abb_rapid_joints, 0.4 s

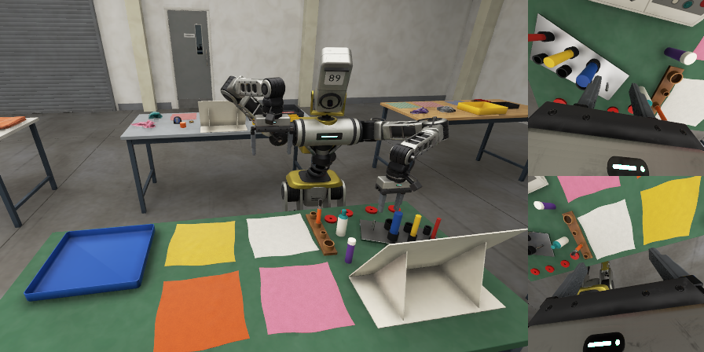R joints -17 137 36 93 -45 97 -152, 389 -299 379, 0 0 -100, 0 -100 0, 110. L joints 109 29 -106 90 106 -84 59, 477 121 178, 0 0 -100, 2 -100 0, 50. Torso joints 426. Base. Camera 1303 -429 738, -89 10 -44, 11 99 1
T_ROB_R: MoveAbsJ [-16.9,136.6,36.0,92.8,-45.1,96.8,-152.4], vmax, fine, tool0;
T_ROB_R: g_MoveTo 110.0;
T_ROB_L: MoveAbsJ [108.7,29.4,-105.6,89.7,106.5,-84.4,58.6], vmax, fine, tool0;
T_ROB_L: g_MoveTo 50.3;
Set_torso [425.8];
Set_base [0.0,0.0,0.0];

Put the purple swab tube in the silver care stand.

T_ROB_R: MoveAbsJ [-16.9,136.6,36.0,92.7,-45.0,96.9,-152.5], vmax, fine, tool0;
T_ROB_L: MoveAbsJ [106.2,14.6,-104.4,73.7,107.7,-85.0,57.8], vmax, fine, tool0;
T_ROB_L: g_MoveTo 53.3;
